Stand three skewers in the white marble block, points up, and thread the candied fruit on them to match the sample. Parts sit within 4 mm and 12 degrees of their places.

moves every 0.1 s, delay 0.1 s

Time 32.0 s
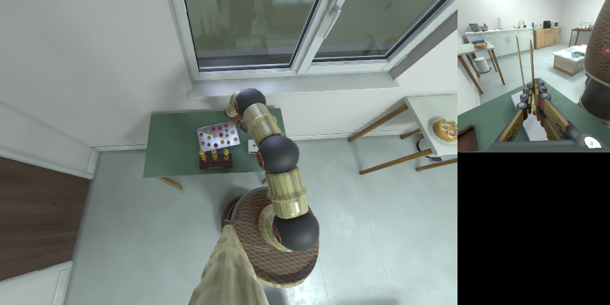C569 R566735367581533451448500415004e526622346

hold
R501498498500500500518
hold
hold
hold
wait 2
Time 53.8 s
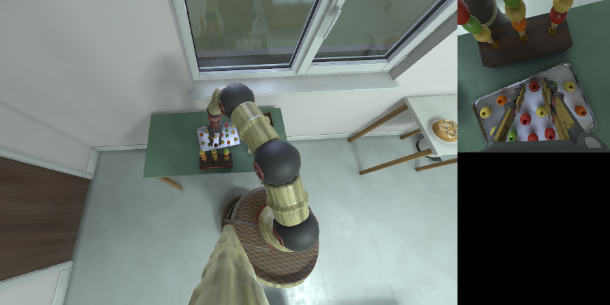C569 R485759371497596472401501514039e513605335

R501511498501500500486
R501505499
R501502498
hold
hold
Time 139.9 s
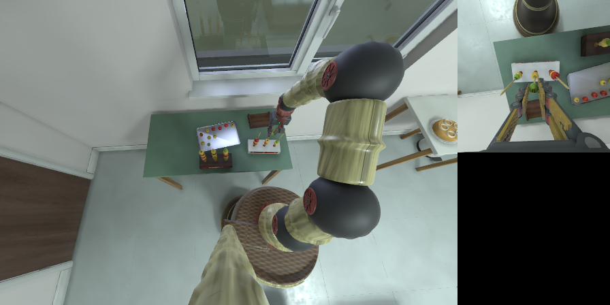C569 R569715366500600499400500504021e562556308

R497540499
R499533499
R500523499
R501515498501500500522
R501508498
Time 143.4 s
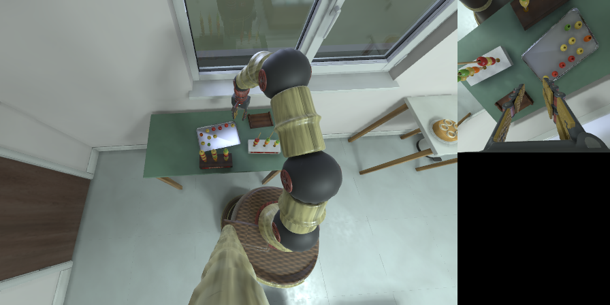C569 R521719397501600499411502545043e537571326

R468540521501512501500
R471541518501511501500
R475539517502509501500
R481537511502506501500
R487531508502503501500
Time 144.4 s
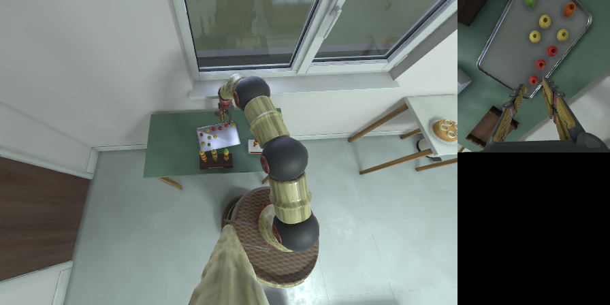C569 R503750410501600499422501563043e524604340

hold
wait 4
R501500499
R501503499
R501511498
R500518499
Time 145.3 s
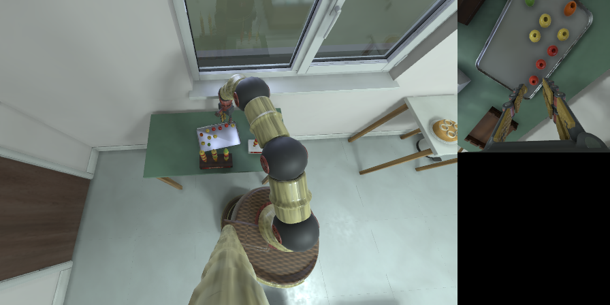C569 R503752410500600500422501563043e524605341

R500523499
R501522499
R501517498501499501500
R501511498501499501482
R501505498501500500500
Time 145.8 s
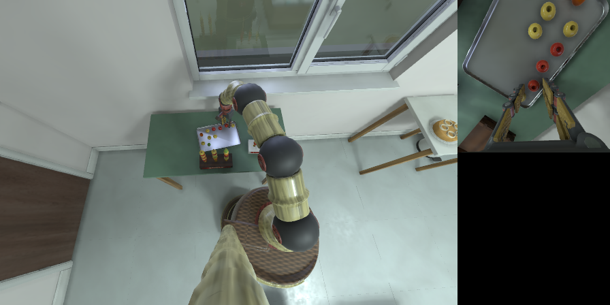C569 R503762410500600500422500563043e524614343

R501502499
hold
hold
hold
hold
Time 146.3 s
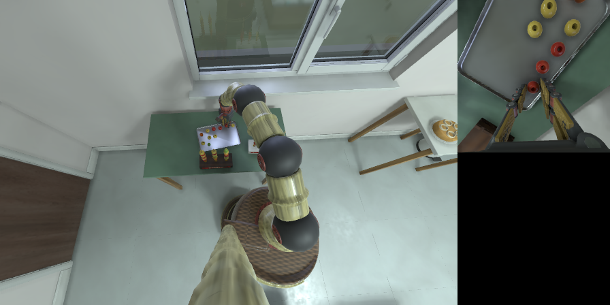C569 R503764410500600501422499563029e524615343

hold
R501500498500500500496
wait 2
R501497498
R501492498
R501483498
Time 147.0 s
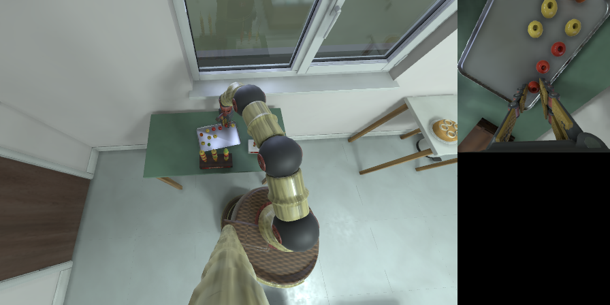C569 R503764410500600501422500563028e524615343

R503474498
R510469494
R518466491499499500500
R528464486
R536462483499498500500
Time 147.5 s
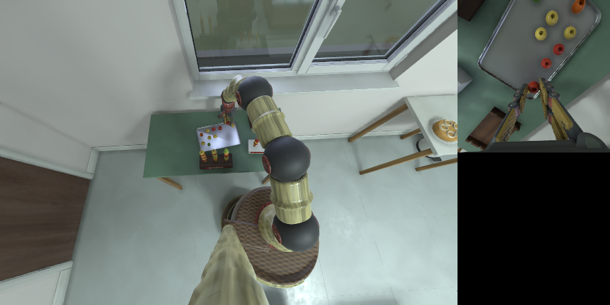C569 R508751407500600501422499562028e527604340

R540462480499497500500
R542462480499496499500
R542464479499496499500
R543465479499496499500
R544466478499496499500
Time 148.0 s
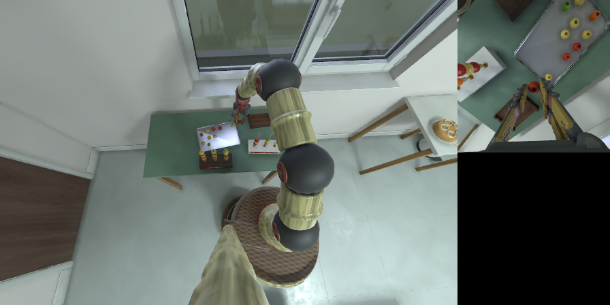C569 R527733398499600501418499557028e538583333

R545466478499496499500
R545467478499496499500
R545468478499496500500
R545468478499496500500
R546469478499496499500
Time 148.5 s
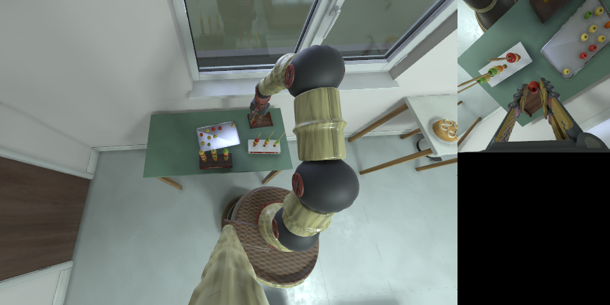C569 R549717387499600501414499551028e550567322

R547470477500496499500
R547471477500497499500
R546472477499497499500
R544475479499497499500
R538480482
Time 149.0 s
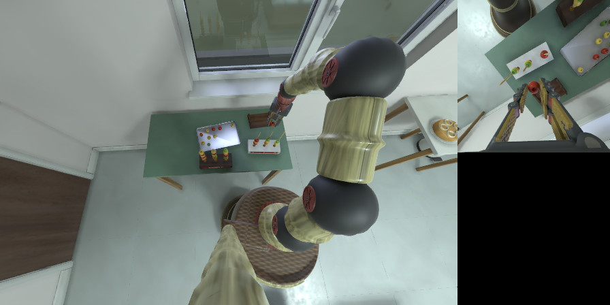C569 R571703376499600501411499546028e561554309

R532485485499499499500
R524489488
R517494491
R510497495
R505498497
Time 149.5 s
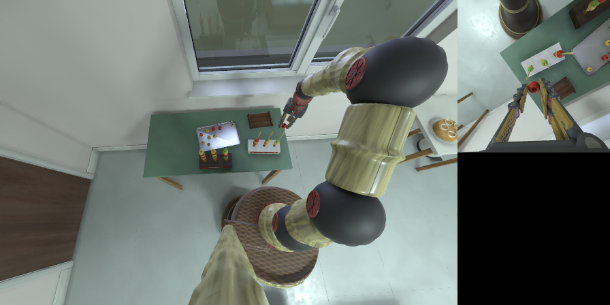C569 R583698370500600500411500545028e567550302

hold
hold
R501498499
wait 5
R502499496
R504501493
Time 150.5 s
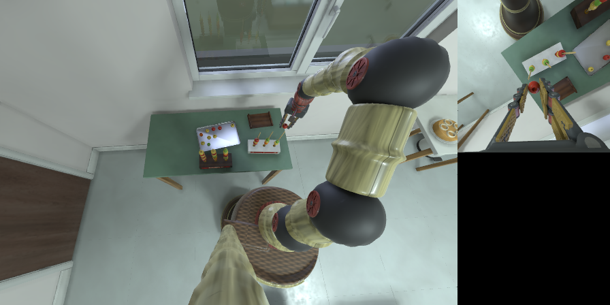C569 R584698370500600500411500545028e568550302

R507506490
R508511489
R505515492
R502518496
R500524499
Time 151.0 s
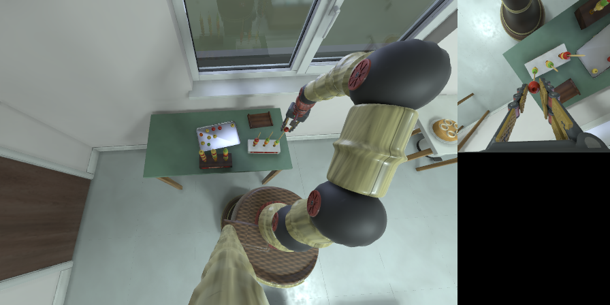C569 R587702366500600500411500545028e569551302

R499531498
R497539498
R496545498
R496544497
R498537498
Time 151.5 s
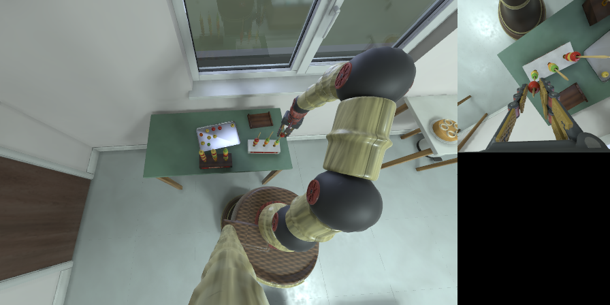C569 R586720366500600499411500545028e572561312

R499526498
R500518498501500500515
R500509499
R500504498
hold
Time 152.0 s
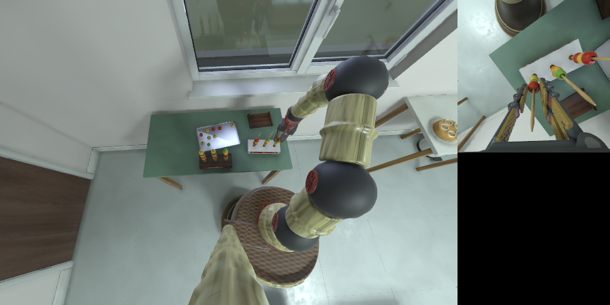C569 R585733365500600500411500545028e573571319

hold
R501499499
hold
hold
hold
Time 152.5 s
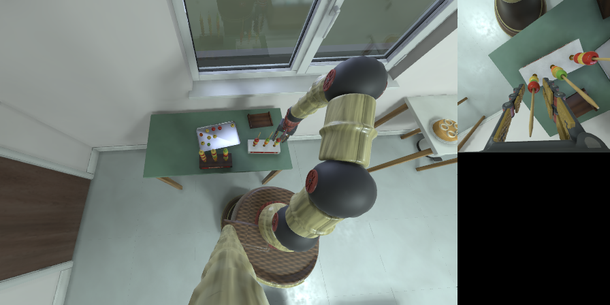C569 R585734365500600500411500545043e573571319

R500495499
R500490499
R500480499
R500469498
R501456499
R501448499
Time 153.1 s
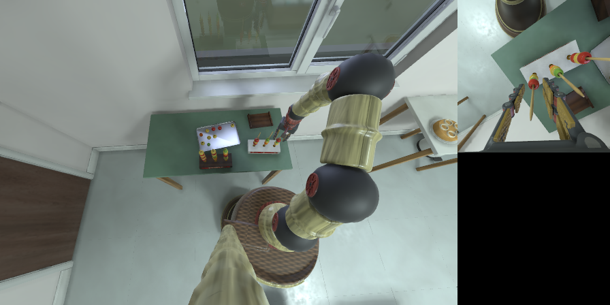C569 R585727365500600500411500545043e572566315

R501444500
R499445499
R494452501
R487460502499501501500
R475469505499502501500
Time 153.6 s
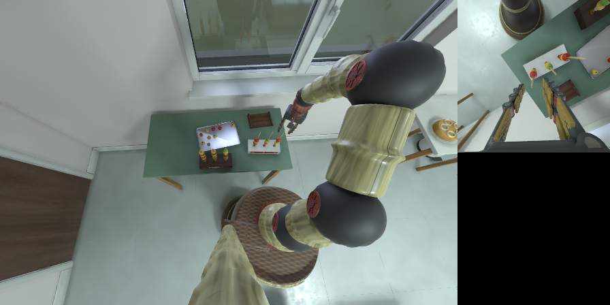C569 R584701366500600501411500545043e568550301

R464477507500504500500
R453487509500506500500
R446495510500508501500
R444503511500510501500
R444510511500510501500
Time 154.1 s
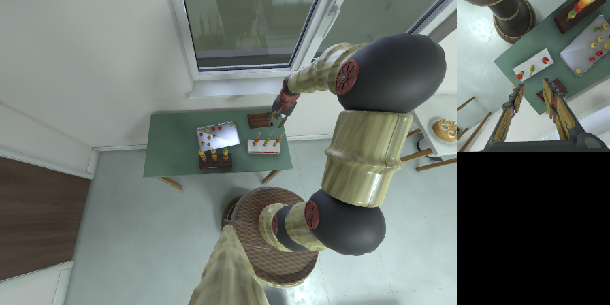C569 R565692370501600501415500552043e558546298

R445516511500510501500
R446519510500510501500
R447522510501511502500
R448525509501511502500
R450527509501510502500
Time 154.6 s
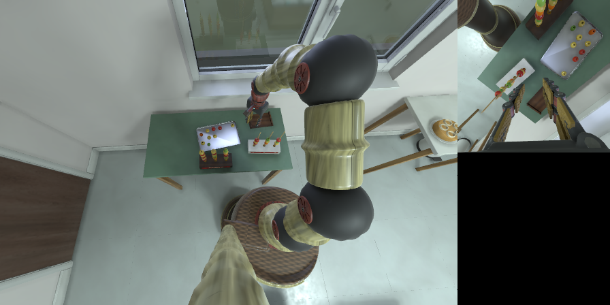C569 R537700376501600500426501567043e546552306

R451529510501510501500
R452531509501510501500
R453533509500511501500
R455535508500511502500
R456537508501510502500
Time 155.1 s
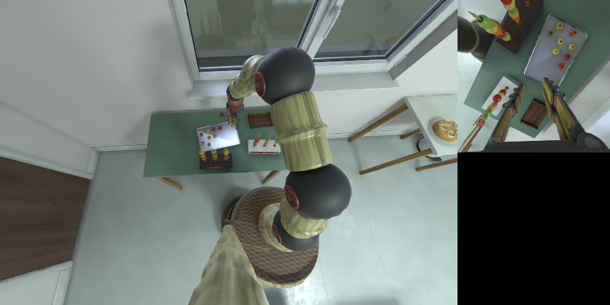C569 R513715381501600500439501579043e532565317

R458539508501510501500
R459540508501510501500
R463540507501508501500
R467540506501506501500
R474536505502504501500
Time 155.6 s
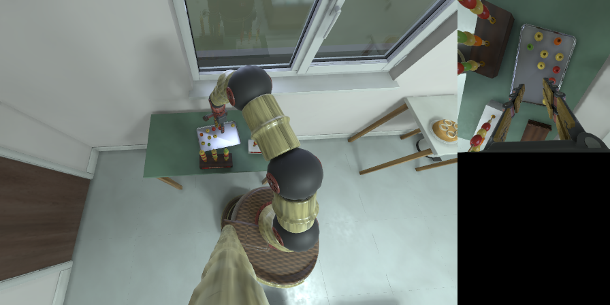C569 R492736386501600499454501589043e518583326

R481531503
R490523502501501502500
R495517501
R499510500
R500505499
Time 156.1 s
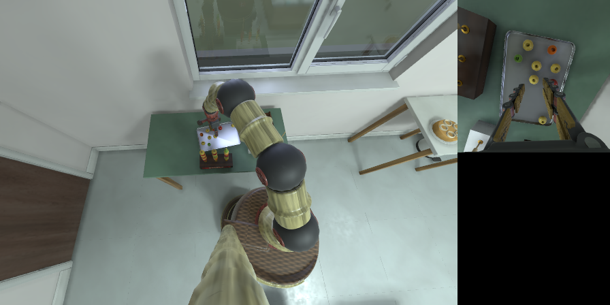C569 R483750388500600500457501590043e512597331

hold
hold
hold
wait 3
R501500499
R502504499
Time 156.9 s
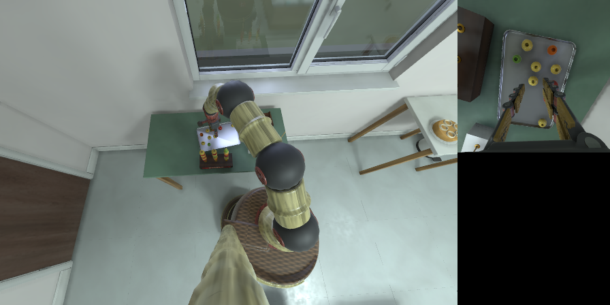C569 R482752388500600500457500590043e511598331

R502511498
R502518498
R502523498
R501522499
R501517499
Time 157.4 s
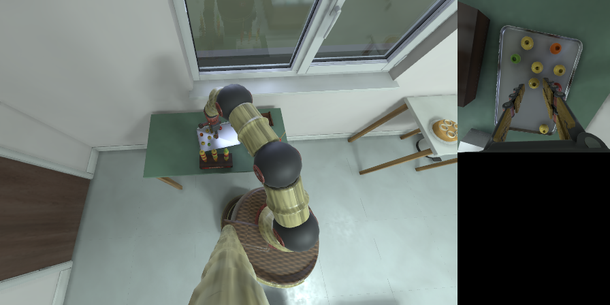C569 R483760388500600500457500590043e511604333

R500511499501500500482
R501505499
R501502498
hold
hold
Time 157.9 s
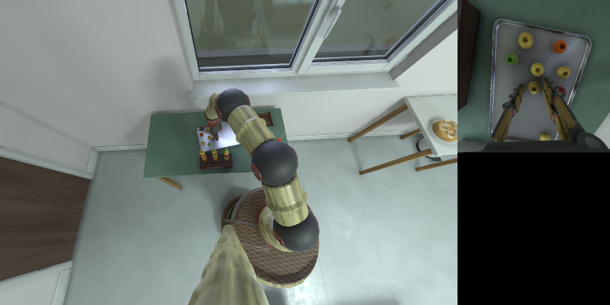C569 R483766388500600500457500590041e510609334

hold
hold
hold
R501499499500500500496
hold
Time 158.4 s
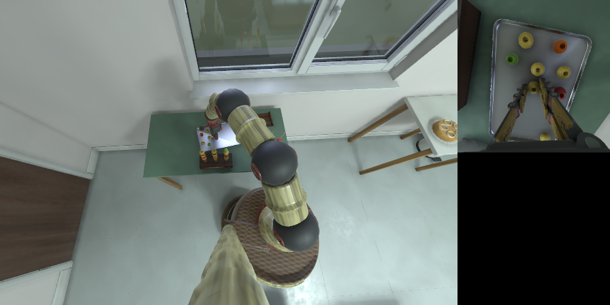C569 R483766388500600500457500590028e510610334

hold
R501496499
R501491499
R501481499
R502472498
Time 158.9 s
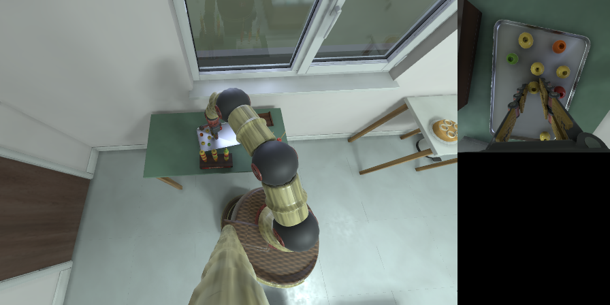C569 R483764388500600500457500590028e510609334

R505460498500499500500
R511453496500496500500
R518449495500493500500
R525449492499490499500
R531451491499488499500
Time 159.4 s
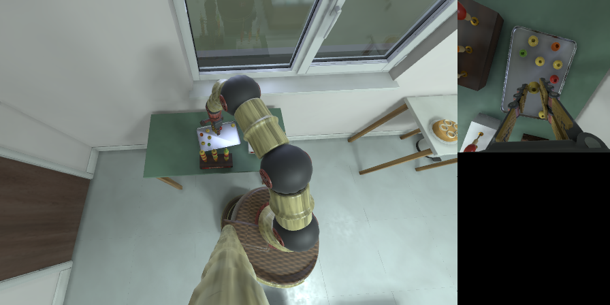C569 R488744386500600501451499587028e515592329

R534453491499486499500
R537457490499486499500
R538458489499486499500
R541460488499487499500
R543462488499487499500
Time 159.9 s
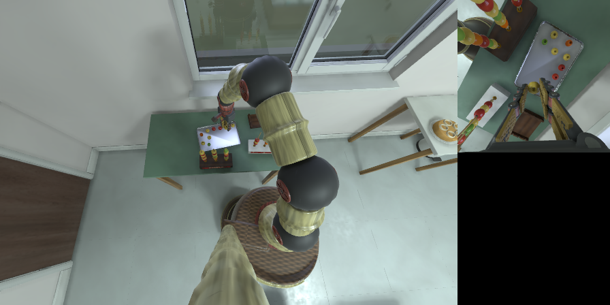C569 R505722381500600501432499573028e526571320

R545465487499486499500
R546467486500486499500
R547470486500487499500
R548473486499487499500
R546478486499489499500
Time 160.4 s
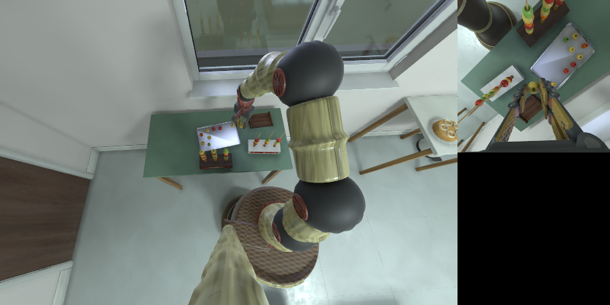C569 R527706375499600501417499556028e540556309

R543483487499491499500
R538488489499494499500
R533492490500496499500
R525495492500498499500
R518497493
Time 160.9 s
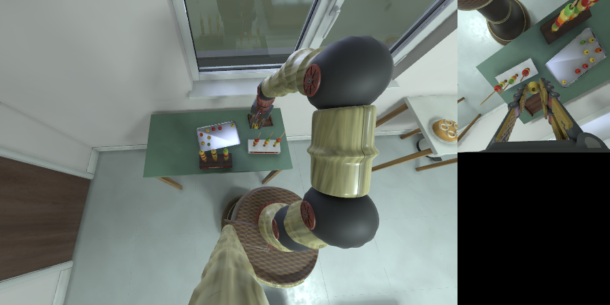C569 R545699370499600501411499545028e550550302

R510498496
R505498498
hold
R502498499
hold
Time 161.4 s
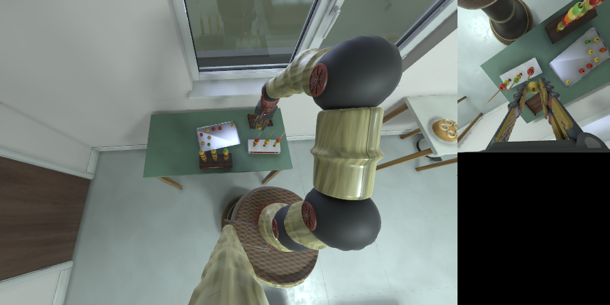C569 R549699369500600500411500545028e552549301

hold
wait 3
R502499497
R504500494
R507505490
R509510489
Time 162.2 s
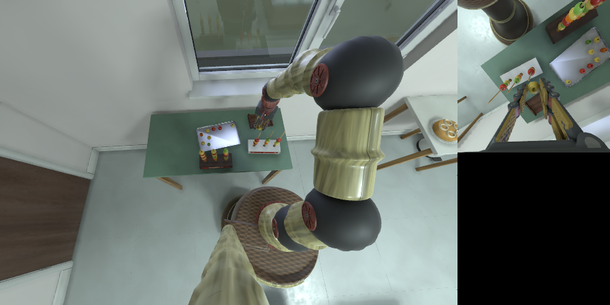C569 R550699368500600500411500545028e552549301

R507514491
R503515496
R501519499
R500524500
R501532501
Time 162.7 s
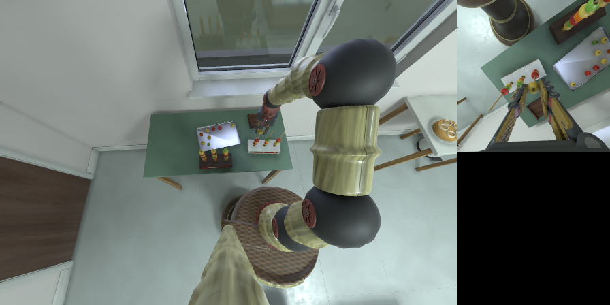C569 R552707365500600500411500545028e553552304

R501537502
R501536502
R501531500
R501522500
R501515498501500500514
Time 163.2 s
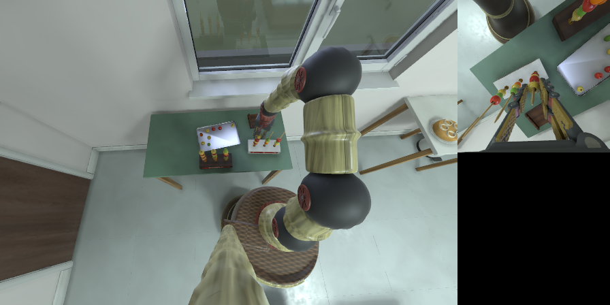C569 R552725366500600500411500545028e553563315

R501507499
R500503498
hold
hold
hold
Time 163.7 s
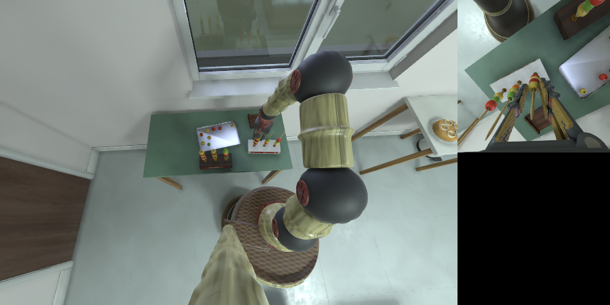C569 R552730366500600500411500545031e553567318

hold
hold
hold
R501495499
R501491499
R501481499
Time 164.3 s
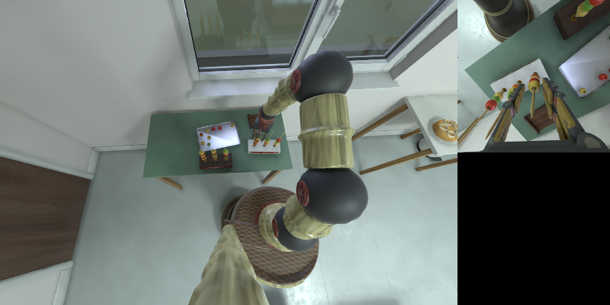C569 R552729366500600501411500545042e553566318

R501471498
R501458499
R501451498
R501451499
R499457499
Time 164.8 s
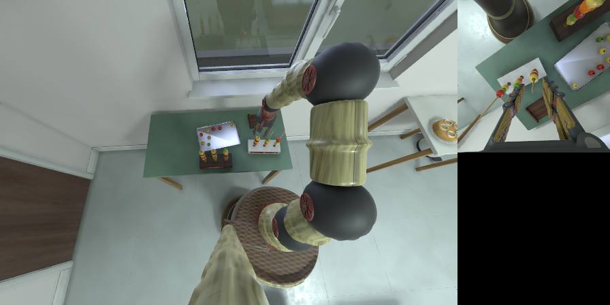C569 R552711366500600501411499545042e553556308

R494467501
R487476503499499500500
R476487505499498500500
R466497507499497500500
R457508508499495500500
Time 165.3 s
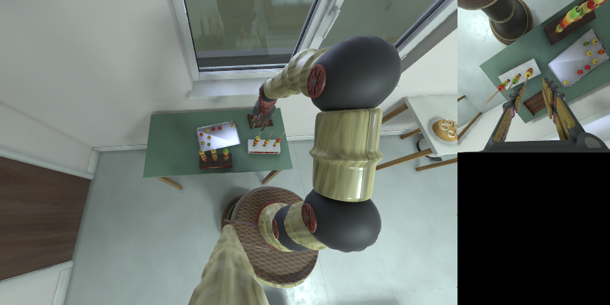C569 R545699369500600501410500543042e550548301

R452515510500493501500
R450520510500492501500
R451524510500492501500
R452526510501491501500
R452528509501491501500
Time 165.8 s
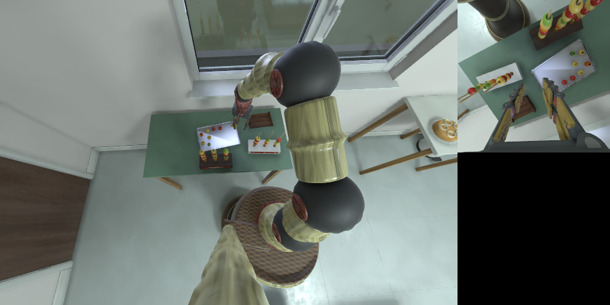C569 R521708374501600499405501532042e539556309

R453529509501491501500
R454531509501491501500
R455532510501491501500
R456533510501492501500
R457534509501492502500
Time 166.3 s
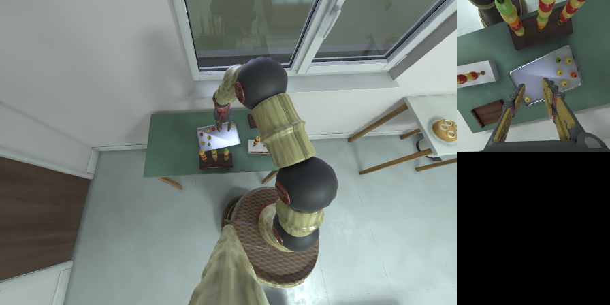C569 R497725380501600500401501516042e524571319

R458535508500491502500
R461535508500492501500
R465534508501494501500
R472531506
R479527504501498501500
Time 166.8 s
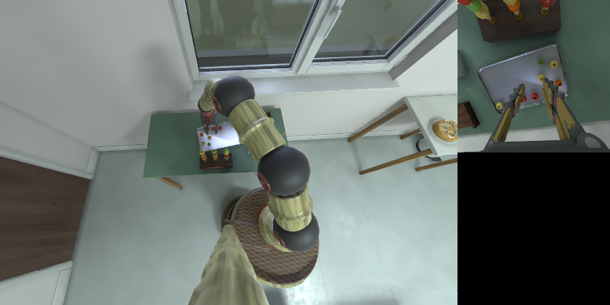C569 R477743384501600499400501504042e510590326

R488521502
R494515501501499501500
R499508500
R501503499
hold
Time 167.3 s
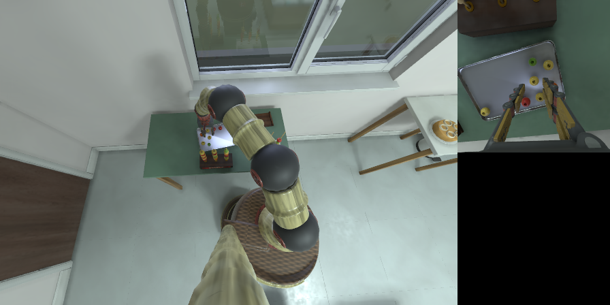C569 R473752385501600499400501502042e506600329

hold
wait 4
R501500499
R500504499
R500511499
R500517499
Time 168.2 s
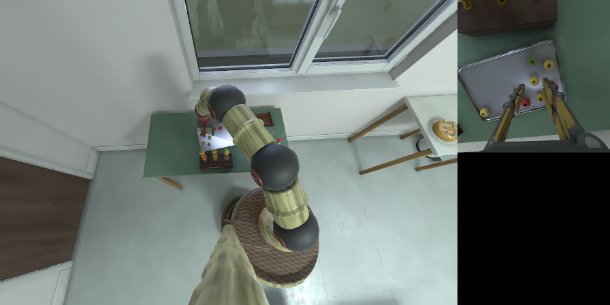C569 R472753386500600500400500502042e505601329

R500522499501500501500
R500522499
R501517499
R501511499500500500483
R501505499
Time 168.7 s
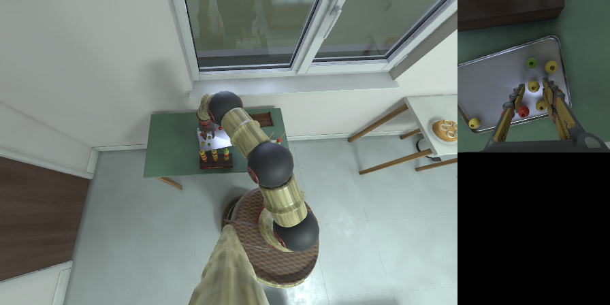C569 R472764385500600500400500502042e504609331

hold
hold
R501499499
hold
hold
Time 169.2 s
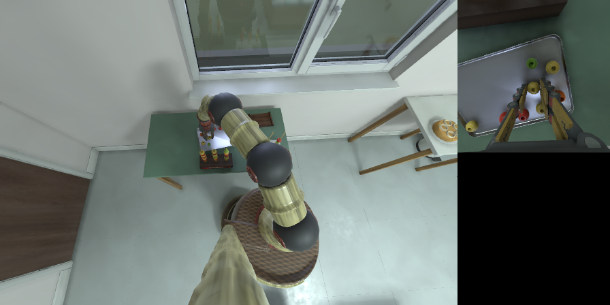C569 R472766386500600500400500502029e504611332

R501499499500500500495
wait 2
R501496499
R501492499
R501482499
R502472498
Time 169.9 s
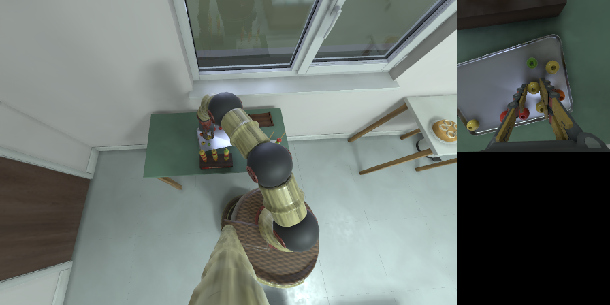C569 R472764386500600500400500502029e504610331

R509461497
R517456496500500500500
R525453495
R530452494
R534453494
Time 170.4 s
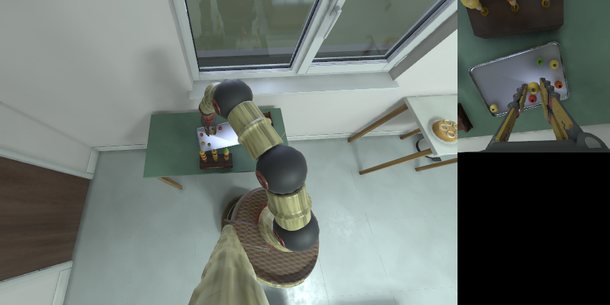C569 R480745384499600501400499502029e510594328

R536454493
R540457492
R542459492
R544461492
R545463492
